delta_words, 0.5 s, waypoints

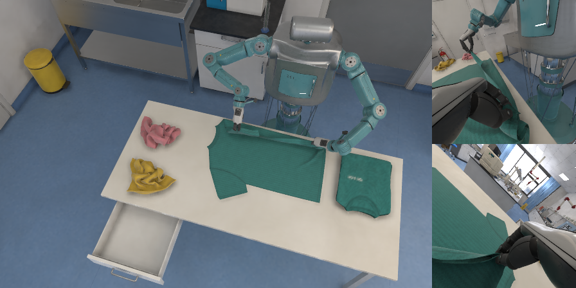R 74 1720 1149, -4 99 -13, -26 -14 -96, 0, tips 14 40 125, 21 49 125, 3 47 125. L 541 1792 1087, 13 89 43, 95 0 -30, 0, tips 17 -42 122, 23 -57 126, 4 -53 124. Base. Camera 2678, -3 85 52, 100 3 0

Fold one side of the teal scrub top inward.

R right 8 away 27 tipaway 0t506536481i496476486m503488492 L right 9 away 26 tipaway 0t502473486i496525488m501509495 B527500500
